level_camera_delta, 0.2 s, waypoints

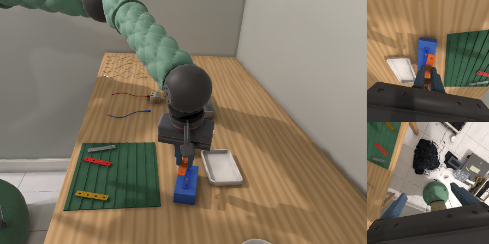R -465 230 584, 0 100 0, -66 0 -75, 110. L 35 412 554, 5 97 26, -98 0 20, 15. Camera 498, 4 49 87, 100 -8 0

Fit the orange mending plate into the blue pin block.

R500500500500500500500 L510513506500489500485
